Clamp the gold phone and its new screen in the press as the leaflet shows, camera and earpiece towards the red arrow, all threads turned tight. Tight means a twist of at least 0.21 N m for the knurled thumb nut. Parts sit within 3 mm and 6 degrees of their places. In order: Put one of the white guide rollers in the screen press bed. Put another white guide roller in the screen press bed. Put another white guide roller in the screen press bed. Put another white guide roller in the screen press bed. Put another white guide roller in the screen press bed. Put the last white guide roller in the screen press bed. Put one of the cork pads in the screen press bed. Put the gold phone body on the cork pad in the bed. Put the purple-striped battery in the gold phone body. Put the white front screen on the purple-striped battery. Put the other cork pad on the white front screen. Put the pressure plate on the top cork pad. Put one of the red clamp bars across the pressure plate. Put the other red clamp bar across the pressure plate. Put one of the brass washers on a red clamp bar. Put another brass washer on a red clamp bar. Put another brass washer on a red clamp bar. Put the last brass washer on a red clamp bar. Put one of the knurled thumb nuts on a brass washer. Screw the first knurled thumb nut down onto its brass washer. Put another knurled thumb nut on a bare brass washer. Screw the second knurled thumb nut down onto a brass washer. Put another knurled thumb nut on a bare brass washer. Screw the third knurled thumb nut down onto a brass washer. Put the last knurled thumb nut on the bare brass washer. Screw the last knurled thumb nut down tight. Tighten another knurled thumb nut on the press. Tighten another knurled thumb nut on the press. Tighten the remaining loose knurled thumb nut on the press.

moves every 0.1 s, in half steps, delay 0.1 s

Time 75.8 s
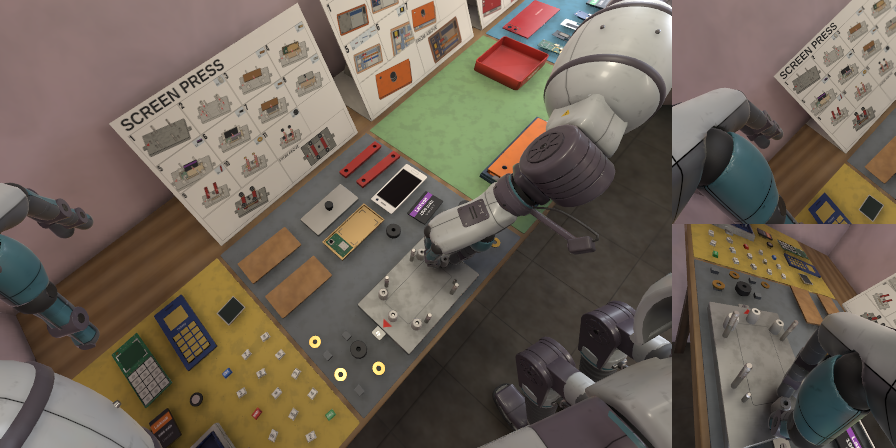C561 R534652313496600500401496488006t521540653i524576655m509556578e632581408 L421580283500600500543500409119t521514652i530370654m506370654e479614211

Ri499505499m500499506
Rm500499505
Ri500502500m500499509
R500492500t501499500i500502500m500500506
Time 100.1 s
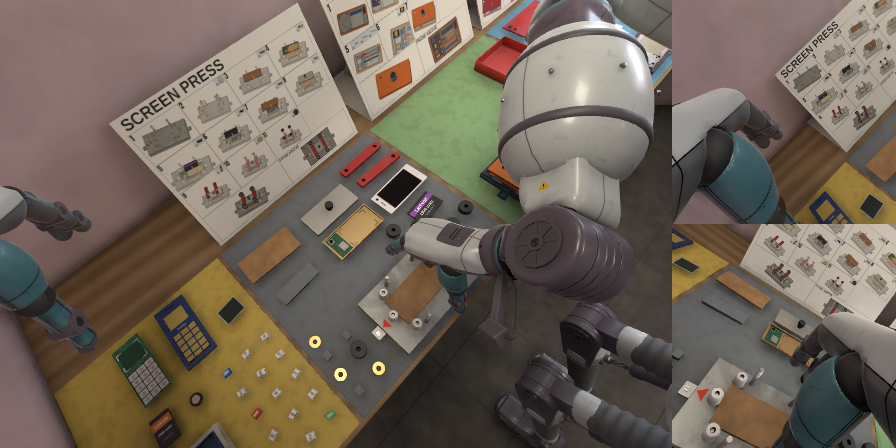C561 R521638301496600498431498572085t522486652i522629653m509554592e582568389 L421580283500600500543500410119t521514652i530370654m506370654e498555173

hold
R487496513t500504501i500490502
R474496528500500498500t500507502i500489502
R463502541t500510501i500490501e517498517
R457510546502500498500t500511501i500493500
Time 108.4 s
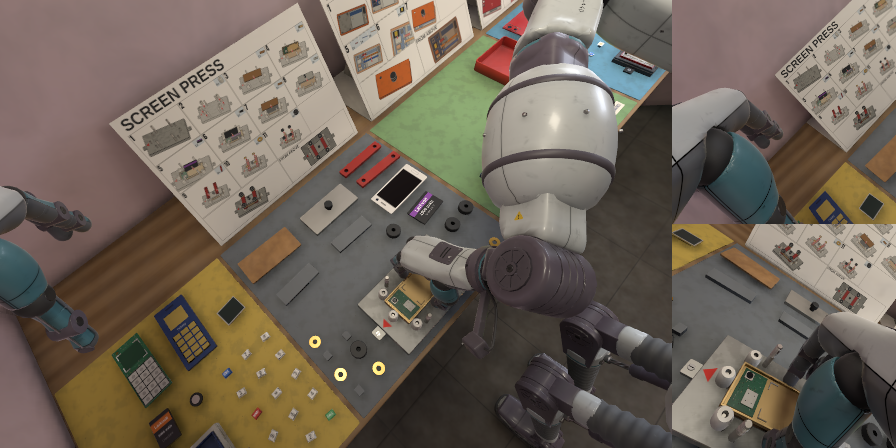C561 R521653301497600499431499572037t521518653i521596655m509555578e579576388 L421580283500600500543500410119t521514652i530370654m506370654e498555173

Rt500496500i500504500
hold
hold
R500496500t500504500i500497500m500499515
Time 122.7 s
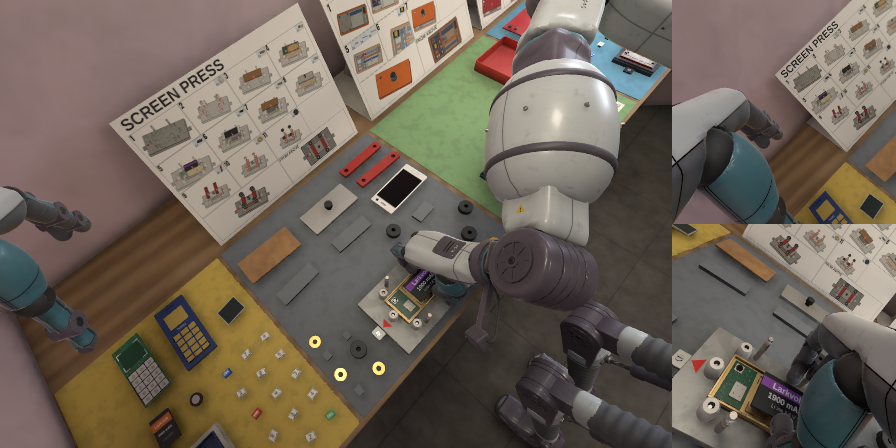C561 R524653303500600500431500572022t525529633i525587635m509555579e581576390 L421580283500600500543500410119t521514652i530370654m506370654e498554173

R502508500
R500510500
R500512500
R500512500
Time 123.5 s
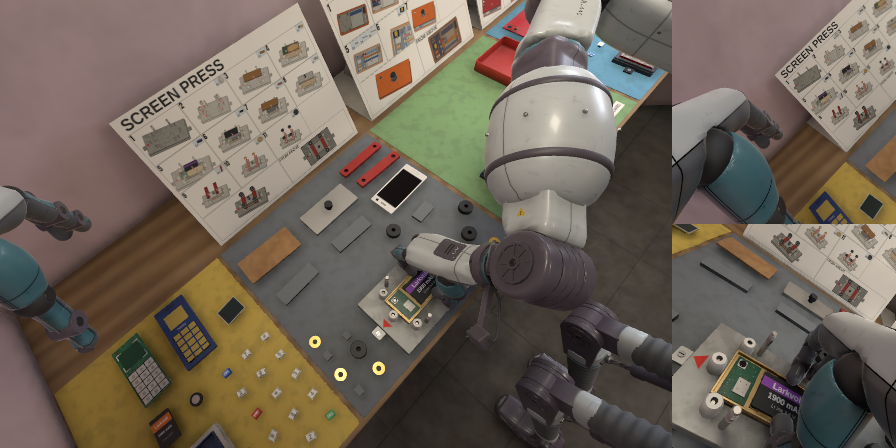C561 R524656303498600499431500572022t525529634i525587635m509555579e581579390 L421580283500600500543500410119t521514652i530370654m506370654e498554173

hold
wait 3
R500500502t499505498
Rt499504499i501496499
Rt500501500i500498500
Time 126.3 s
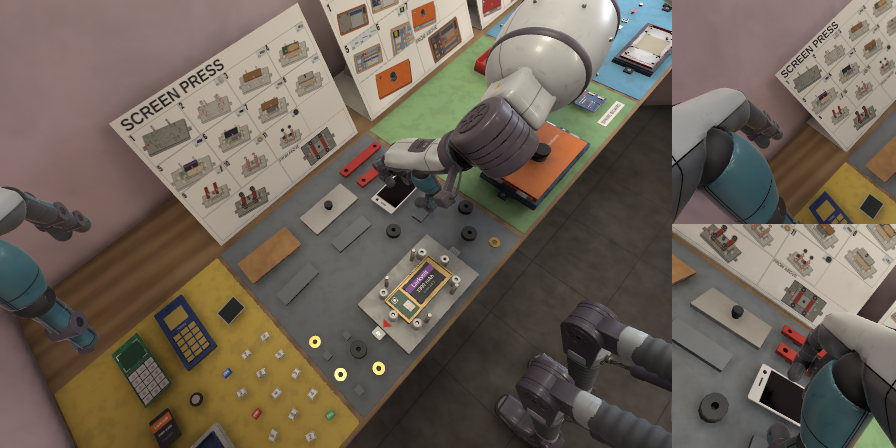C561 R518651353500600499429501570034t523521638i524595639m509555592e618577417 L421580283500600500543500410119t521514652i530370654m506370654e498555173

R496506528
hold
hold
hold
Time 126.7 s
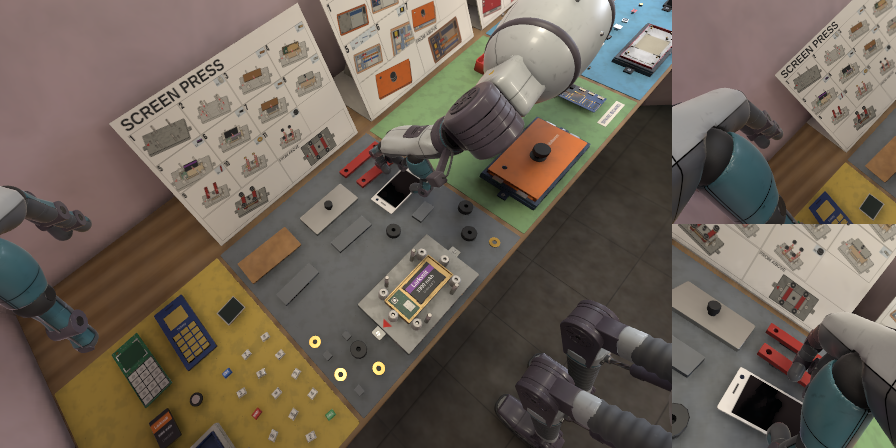C561 R518652358500600499428500570034t523521638i524595639m509555592e620578419 L421580283500600500543500410119t521514652i530370654m506370654e498554173

R500514498504502500500
R502528496506504500500
R502536496
R500534498502502500500e490514497
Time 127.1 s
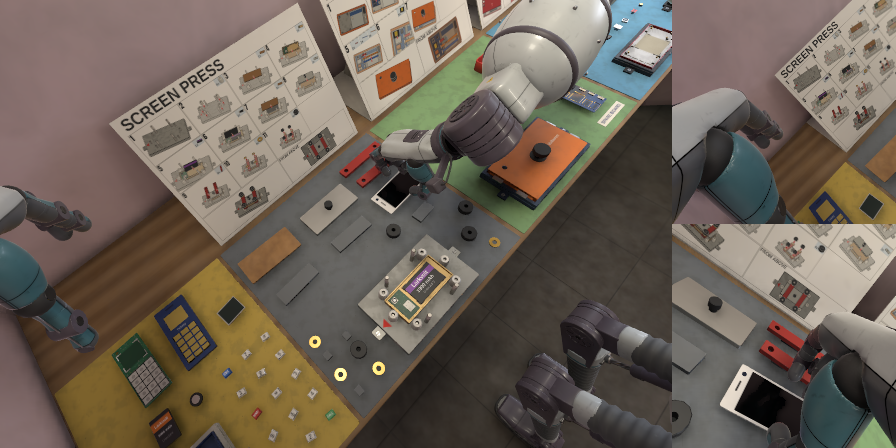C561 R518654358500600502429499571034t523521638i524595639m509555592e618579418 L421580283500600500543500410119t521514652i530370654m506370654e498554173

R500520500
R500506500
hold
Rt501502497
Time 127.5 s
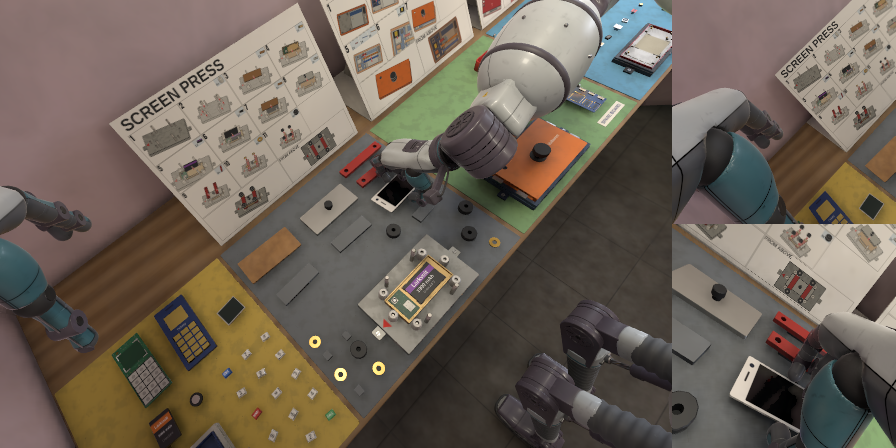C561 R518659358500600503430498571034t523521638i524595639m509555592e617581417 L421580283500600500543500410119t521514652i530370654m506370654e498554173

Rt501505495
hold
hold
Rt500498502i501497499
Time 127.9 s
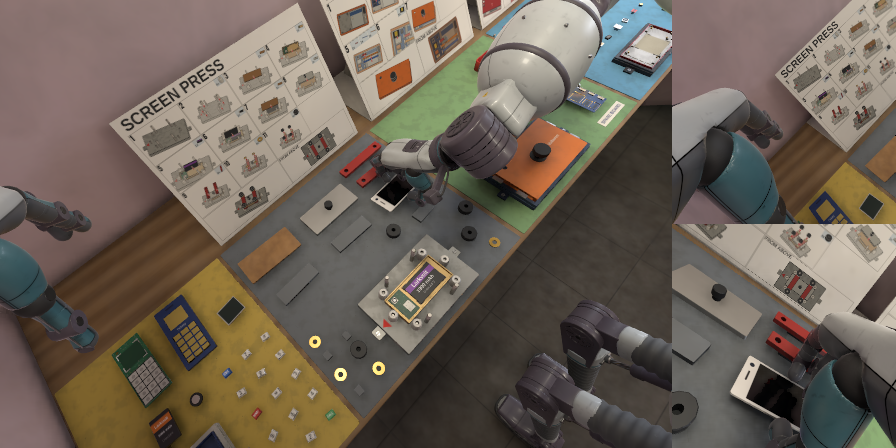C561 R518659358500600503430498571030t524525634i523596639m509555592e617581417 L421580283500600500543500410119t521514652i530370654m506370654e498554173

Rt500500503i501494499m500500497
Rt500503502i501492499m500499496
Rt500505500i500494499
Rm500500496
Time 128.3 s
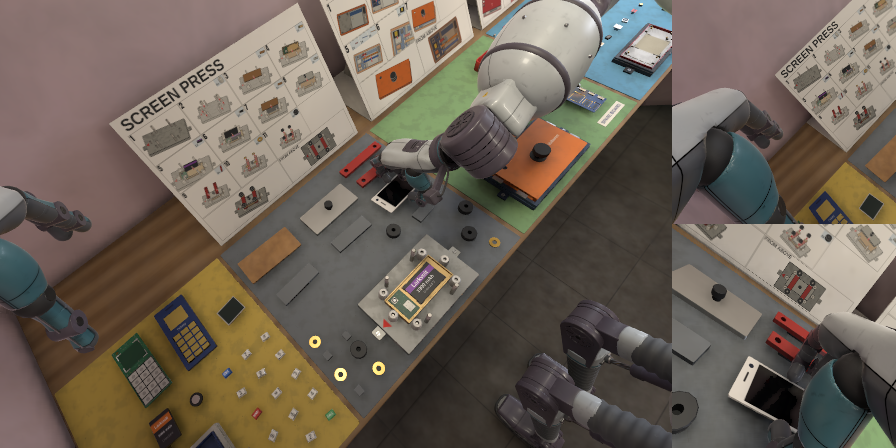C561 R518659358500600503430498571031t524523636i524594639m509554590e617581417 L421580283500600500543500410119t521514652i530370654m506370654e498554173

Rt500505498i501495498m500500496
Rm500500496
R500498500t500505499m500500496
R500482500
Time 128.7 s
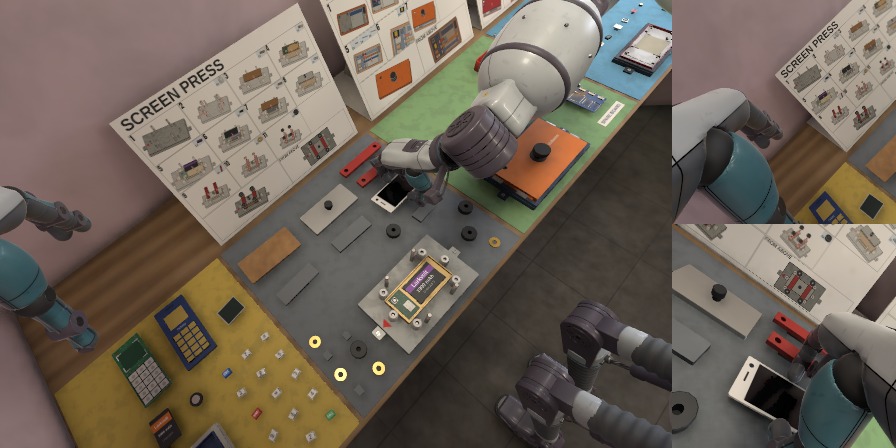C561 R518659358500600503430498571030t524524636i524594639m509554585e617581417 L421580283500600500543500410119t521514652i530370654m506370654e498554173

R500464494m500500496
R500454470
R503456440e462468475
R507460405m500502498e441470465
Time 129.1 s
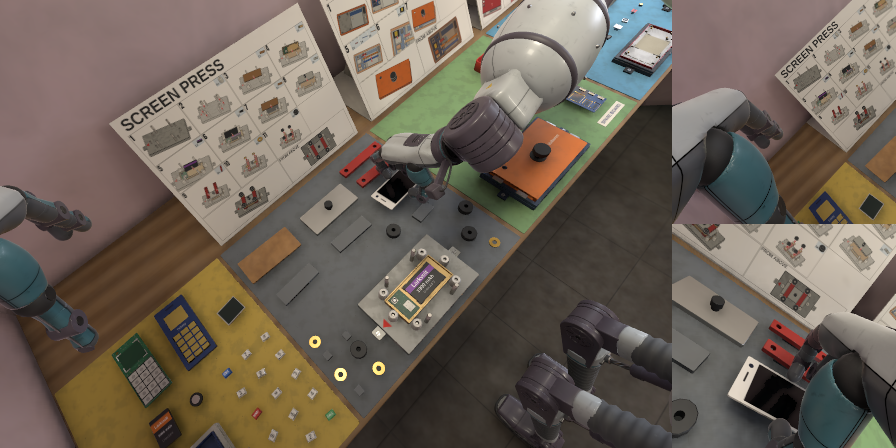C561 R518653356500600502430498571030t524524636i524594639m509554580e616578417 L421580283500600500543500410119t521514652i530370654m506370654e498554173

R507460385500502498500e422474450
R508464373498502498500e413482441
R508462371e413480435
R508466371e412482429
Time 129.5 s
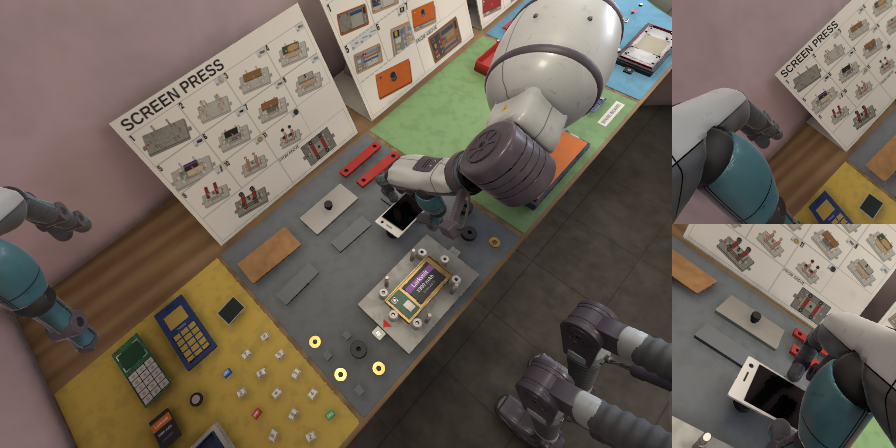C561 R519645333500600502431499572031t524524636i524594639m509556578e602573408 L421580283500600500543500410119t521514652i530370654m506370654e498554173

R508476373498500498500e414486423
R507508389e422502426
R505542413498502500500e435526439
R502558450e459534465
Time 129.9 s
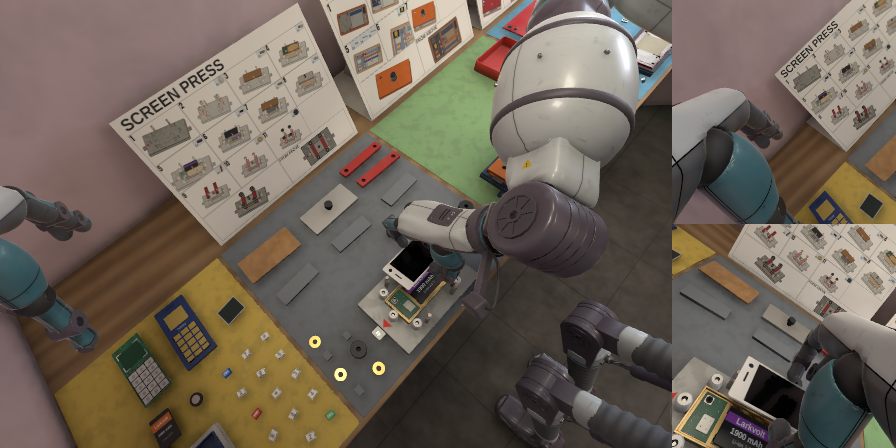C561 R521641307500600501431499572031t524524636i524594639m509556578e584570392 L421580283500600500543500410119t521514652i530370654m506370654e498554173

R500554480498500500500
R502534498
hold
hold
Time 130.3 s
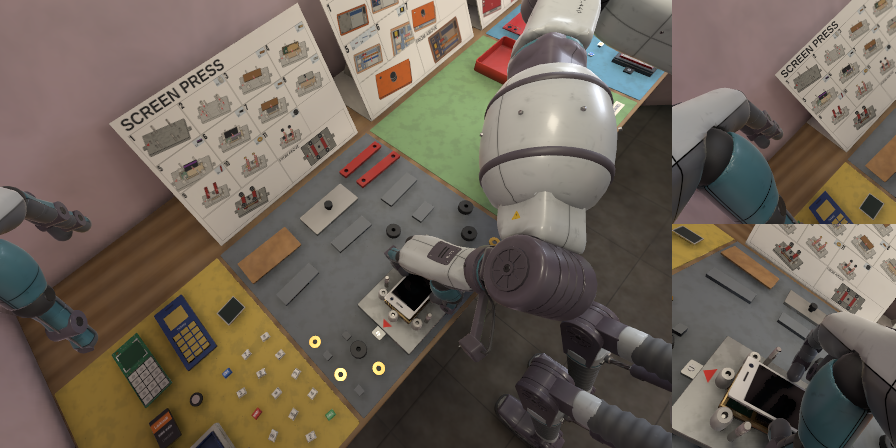C561 R521651301500600500431500573031t524524636i524594639m509556578e578577387 L421580283500600500543500410119t521514652i530370654m506370654e498554173

hold
hold
R500502500502500502500e498508500
R500502500504500504500e494522494
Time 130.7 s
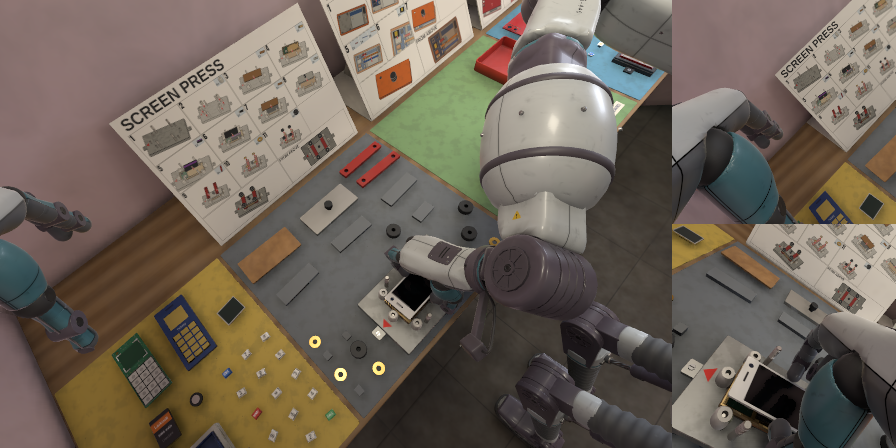C561 R521651301500600500431500572031t524524636i524594639m509556578e578577387 L421580283500600500543500410119t521514652i530370654m506370654e498554173

R502502498506500506500e491522493
R502500496509500509500e489518489
R502502496513500511500
R504504498515500511500e482520479
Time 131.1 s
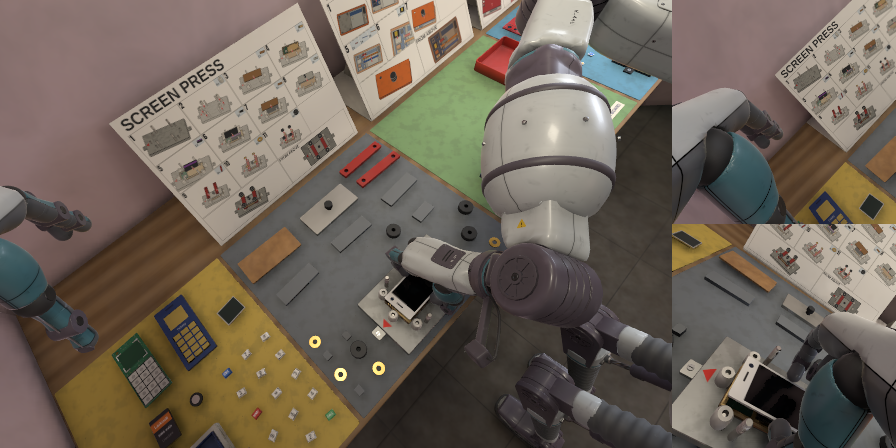C561 R521651300495600505431492572031t524524636i524594639m509556578e576581385 L421580283500600500543500410119t521514652i530370654m506370654e498554173

R502508498e489532491
R500512498502500504500e496534498
R498512500e498524498
R502512500e500518500
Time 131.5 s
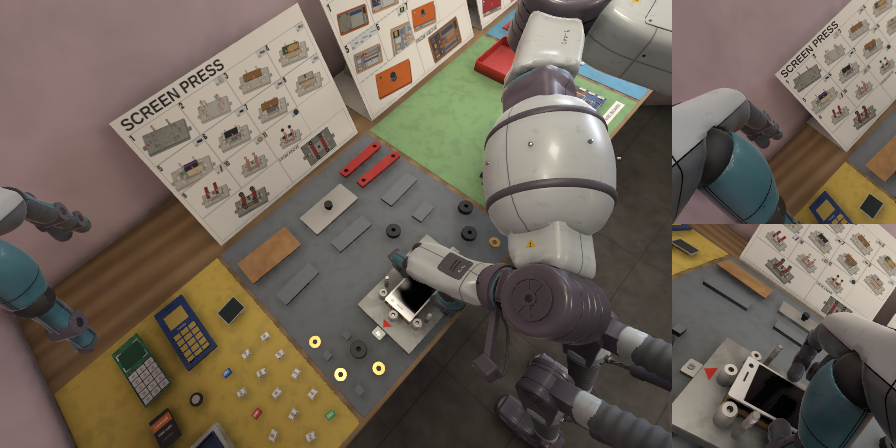C561 R521653300490599511432486572031t524524636i524594639m509556578e575586384 L421580283500600500543500410119t521514652i530370654m506370654e498555173

R502510500
R500510500
hold
hold
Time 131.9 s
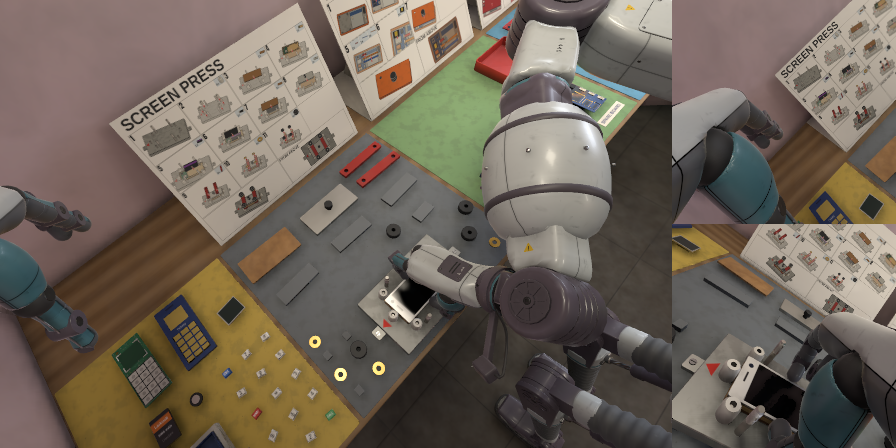C561 R521655300490599511432485572031t524524636i524594639m509556578e575588384 L421580283500600500543500410119t521514652i530370654m506370654e498554173

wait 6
Rt500503499i500497499
Rt500501500i500499500
Rt500499501i500500501
Rt499499502i500501502
Rt498500502i500501503
Rt499499503i499502503
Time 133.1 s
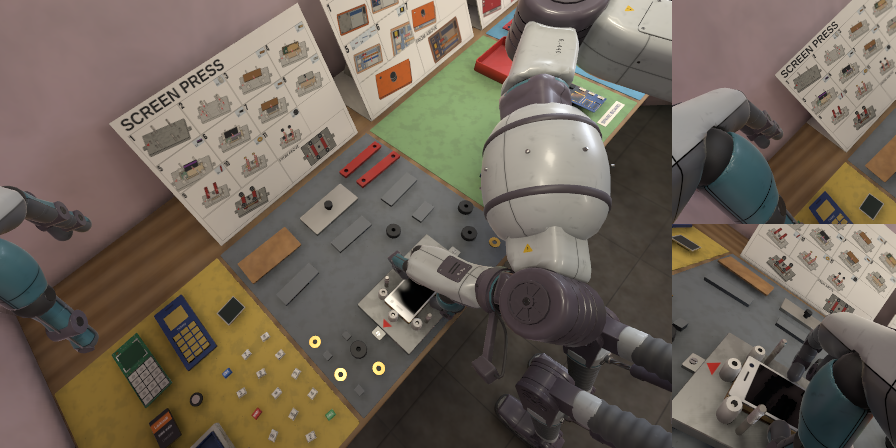C561 R521655300490599511432485572033t523523637i524595641m509556578e575588384 L421580283500600500543500410119t521514652i530370654m506370654e498554173

Rt498499503i499502504
hold
R500494500t501501499i501498499
R500476500t501500499i500498500m500498514
R492456503500500498500t501502498i500496500m500498513
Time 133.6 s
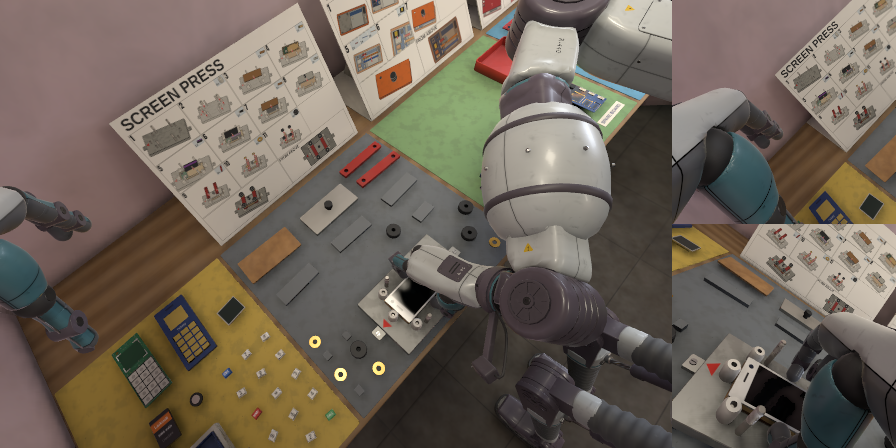C561 R521655300490599511432485572033t523523639i523596643m509556579e575588384 L421580283500600500543500410119t521514652i530370654m506370654e498554173

R469440509498502496500t501504499i500495500m500500505
R439442517496502496500t500497500i500502499m500500499e506466506
R406462528496502496500t500497501i500504500m500500503e504472504
R386486535496502496500t500499501i500501500m500500504e498490496
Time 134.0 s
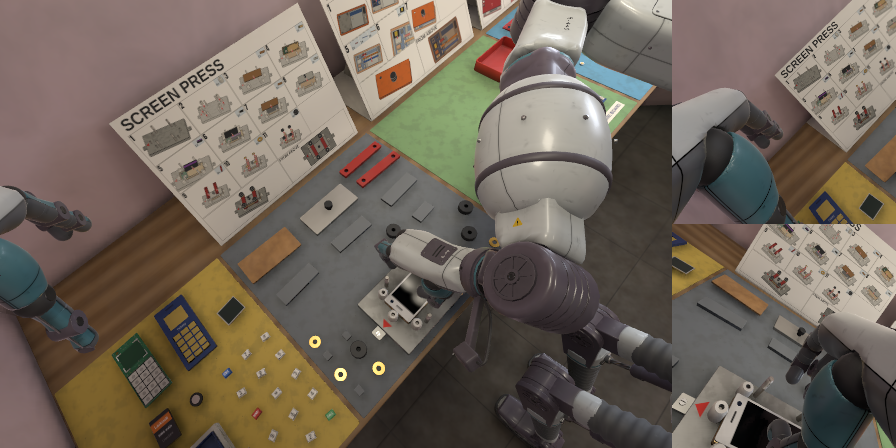C561 R513643303493599509432488573031t523523638i523595643m509554588e576583385 L421580283500600500543500410119t521514652i530370654m506370654e498554173

R376500536496502496500t500504499i500495499m500500499e491502489
R374506536496502498500t501506499i501493499m500500496e484508481
R374506536496502500500t500497500i500503500m500500499e482510477
R375508538496502500500t500496500i500505500m499500504e480512474
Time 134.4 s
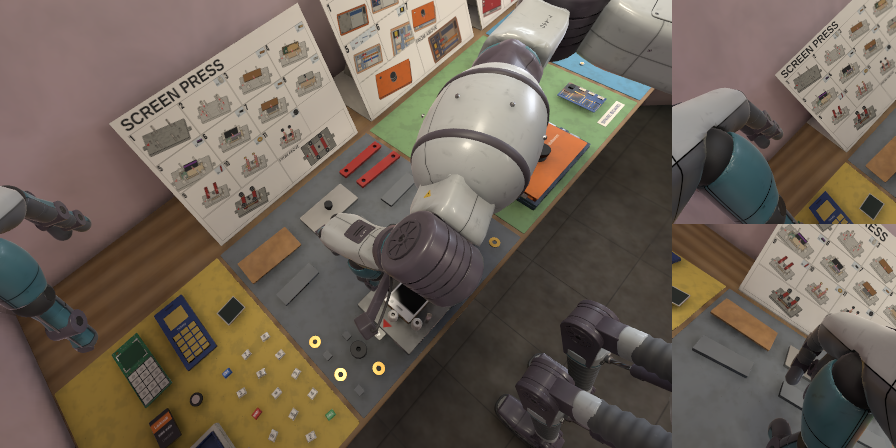C561 R488643310497600506433493574026t524526638i524591643m509554588e573582382 L421580283500600500543500410119t521514652i530370654m506370654e498554173

R375508538494500500500t500499500i500502500m500500503e475512466
R376512536496502500500t500498501i500501498e470514456
R380518534496502500500t500498500i500500497m500500501e468520450
R396526530496502500500e470522450
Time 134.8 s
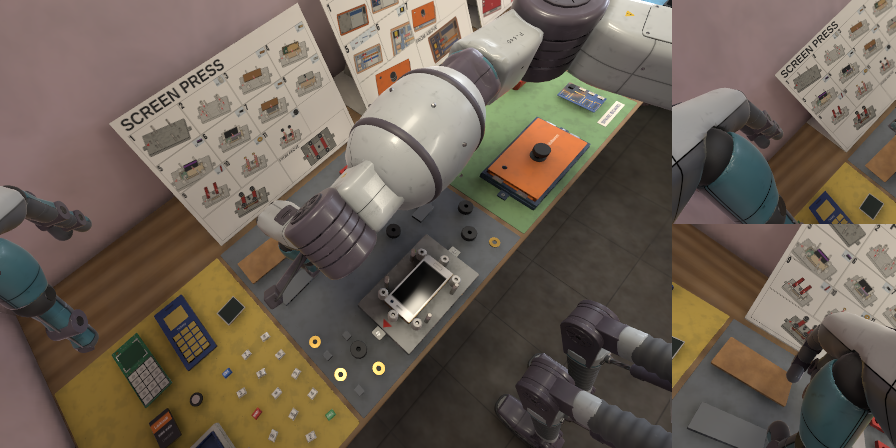C561 R462645317500600503434498575032t524522639i523595642m509554592e568585374 L421580283500600500543500410119t521514652i530370654m506370654e498554173

R428536522
R459534513498500502500
R484524505
R496508502
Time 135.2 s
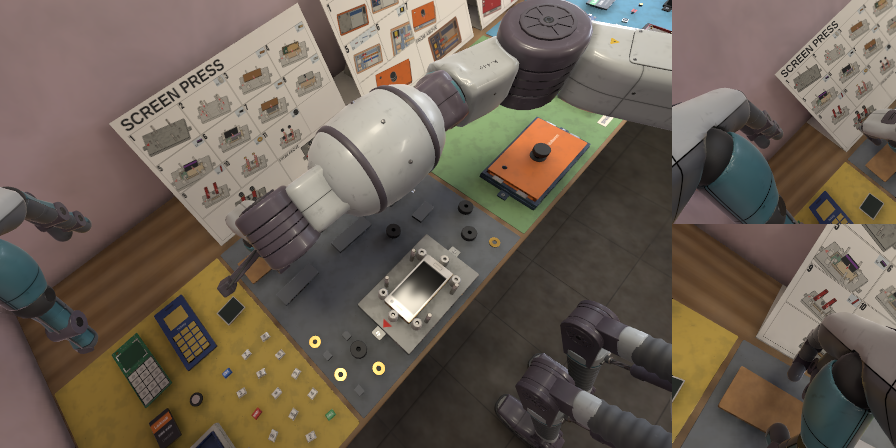C561 R448651322502600500435501576034t524521638i523596640m508554593e562590365 L421580283500600500543500410119t521514652i530370654m506370654e498554173

hold
hold
R502516500500502502500e500524502
R502532502502504502500e502548502
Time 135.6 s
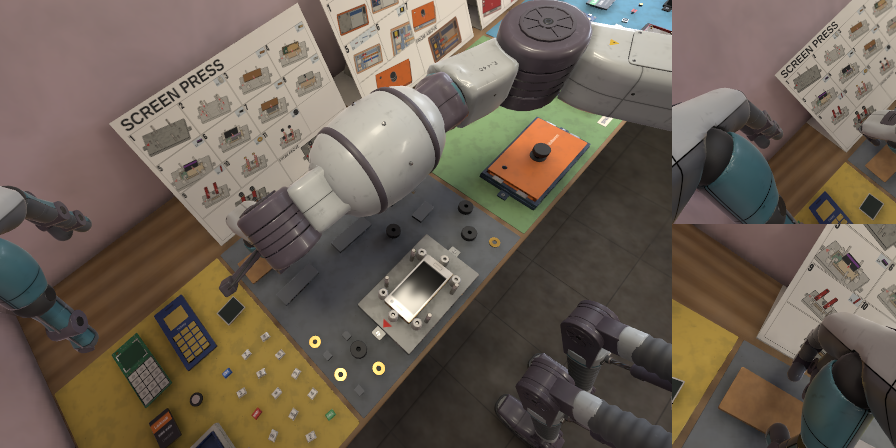C561 R448652322500600500435500576034t524521638i523596640m508554593e563592365 L421580283500600500543500410119t521514652i530370654m506370654e498554173

R502540502
R500532500
R500520500
hold
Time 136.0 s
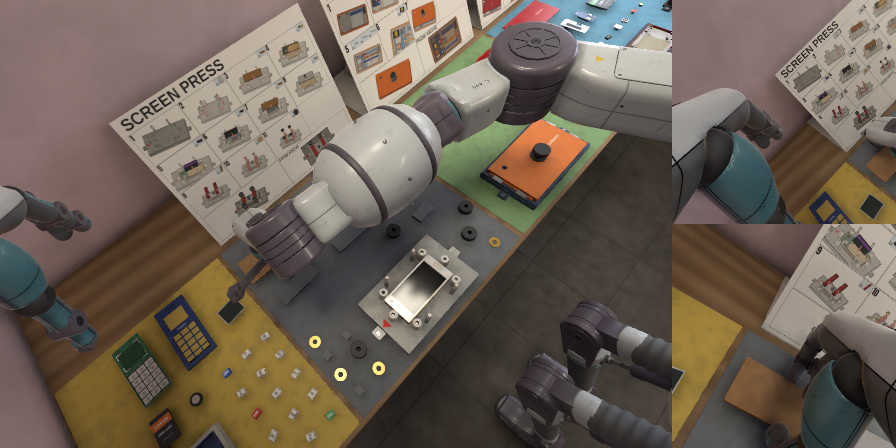C561 R449659322500600501436499577034t524521638i523596640m508554593e563598365 L421580283500600500543500410119t521514652i530370654m506370654e498554173

hold
Rt500502500i500498500
Rt500506499i501494499m500500498
Rt500509498i501491498m500499496
hold
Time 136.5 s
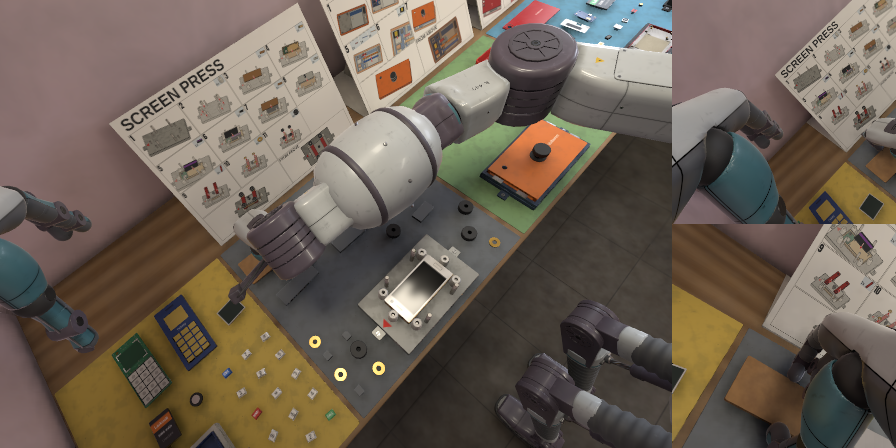C561 R449659322500600501436499577032t523522638i524594640m508554591e563598365 L421580283500600500543500410119t521514652i530370654m506370654e498554173

Rt500505499i500496499m500500496
Rt500502500i500498500m500500496
Rm500501497
Rt501502500
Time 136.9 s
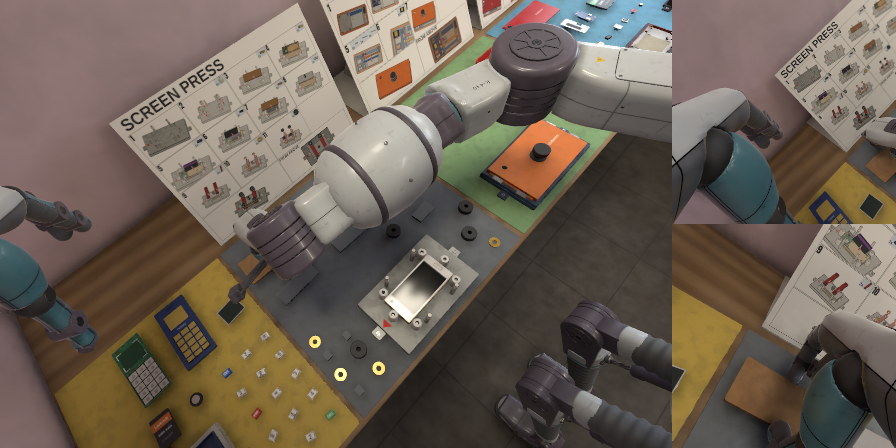C561 R449659322500600501436499577029t523524637i524592639m508553586e563598365 L421580283500600500543500410119t521514652i530370654m506370654e498554173

hold
R500502500
R500486498
R504468498500500502500
R521460492t500502499i500498498m500500501
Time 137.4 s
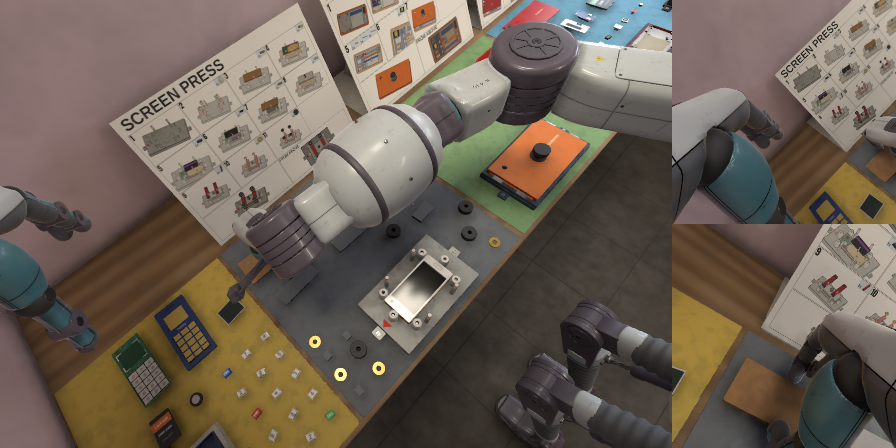C561 R449657322500600501436499577030t524524637i524593639m508554585e563598365 L421580283500600500543500410119t521514652i530370654m506370654e498554173

R545462488500498500500t500503499i500497498m500501500
R575466480t500504499m500500499e523478542
R598468472i500496499m500500498e530478550
R612472467500498498500t500505498i500495498m500500498e532484550
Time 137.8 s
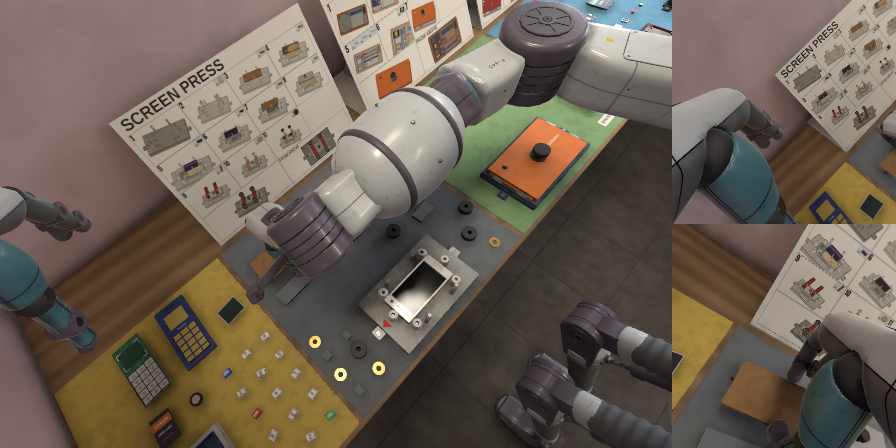C561 R460649318498600501435498576030t524524637i524593638m508555585e566594371 L421580283500600500543500410119t521514652i530370654m506370654e498554173

R616472467t501506498i501494498m500501498e530488544
R616472467500498496500m500501498e529472542
R616472467t500507498i501493498m500500497e525446532
R616472467500496494500t500508498i501492498m500500497e524446528
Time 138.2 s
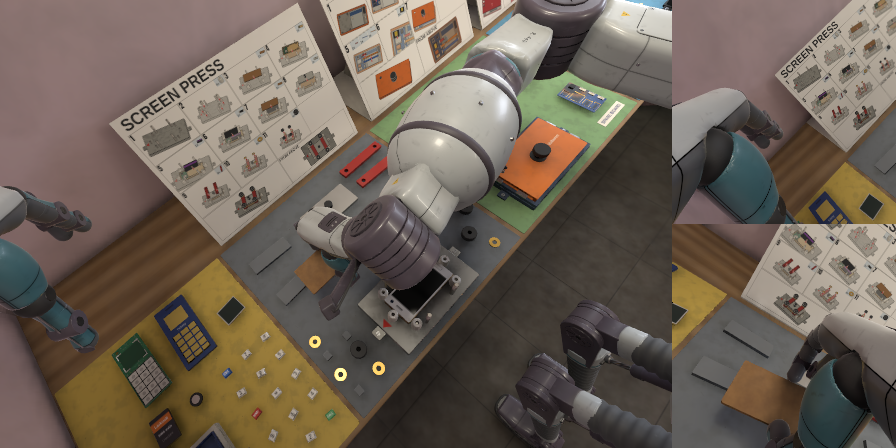C561 R484643311497600501434497575030t525523637i524593638m508555582e573590381 L421580283500600500543500410119t521514652i530370654m506370654e498554173

R616474467e524430522
R616480467e519438515
R614492469500498496500e519428509
R596522474498496494500e512460505
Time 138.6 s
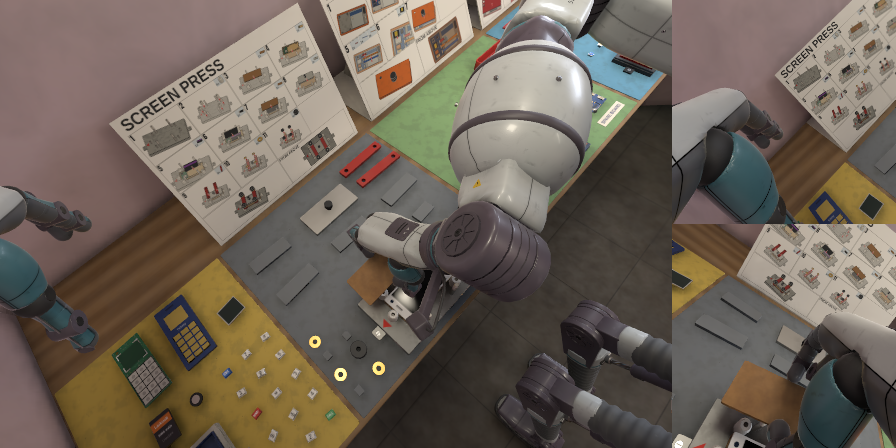C561 R511639303498600501432498574030t524523637i524593638m509555580e579574387 L421580283500600500543500410119t521514652i530370654m506370654e498554173

R571552480e502498502
R539562489
R516554495500498496500
R504530500500498498500m500501499
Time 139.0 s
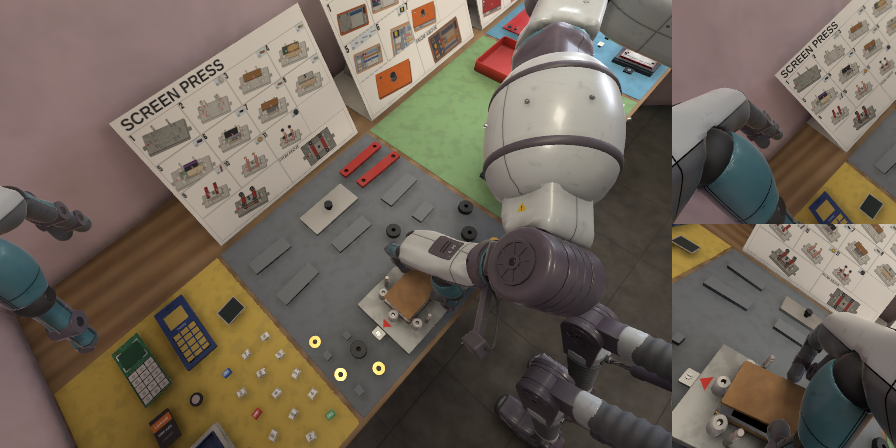C561 R521648301500600500431500573030t524523637i524593638m509555580e579574387 L421580283500600500543500410119t521514652i530370654m506370654e498554173

R502510500
hold
hold
hold
